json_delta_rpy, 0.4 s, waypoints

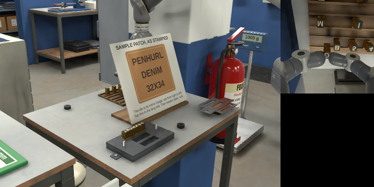R 566 -509 68, 0 0 -100, 62 78 0, 4, tips 0 -15 158, 30 112 167, 0 12 161, -30 112 167. Base. Camera 418 760 446, 11 -93 -35, -99 -12 1

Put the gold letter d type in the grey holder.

{"arm": {"position": {"x": 3.0, "y": 4.4, "z": 16.3}, "rotation": {"roll": 0.1, "pitch": 0.1, "yaw": -0.1}, "grip": 0.00, "thumb": {"thumb_x": 0.0, "thumb_y": 2.5, "thumb_z": -1.2}, "index": {"index_x": 0.0, "index_y": -0.3, "index_z": 0.2}, "middle": {"middle_x": 0.0, "middle_y": -3.3, "middle_z": -1.4}, "ring": {"ring_x": 0.0, "ring_y": -0.4, "ring_z": 0.2}}, "base": {"forward": 0.2, "left": 0.0, "turn_left": 0.0}}
